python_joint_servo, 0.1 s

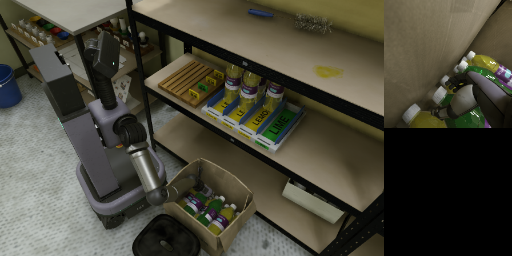R joints 161 125 -22 95 11 43 -60, 363 -344 103, 26 35 -90, 37 -89 -24, 54, tips 13 6 105, 18 72 105, 3 73 105, -11 73 102. Torso joints 250. Base. Camera -167 -947 1521, 39 55 -74, 82 -58 0
arm.servo_j([2.813, 2.178, -0.378, 1.659, 0.189, 0.746, -1.054])
arm.gripper.move(0.054)
arm.move_thumb(0.013, 0.006, 0.105)
arm.move_index(0.018, 0.072, 0.105)
arm.move_middle(0.003, 0.073, 0.105)
arm.move_ring(-0.011, 0.073, 0.102)
torso.move(0.250)
base.move(0.000, 0.000, 0.000)

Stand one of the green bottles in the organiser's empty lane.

arm.servo_j([2.840, 2.218, -0.401, 1.608, 0.164, 0.726, -1.062])
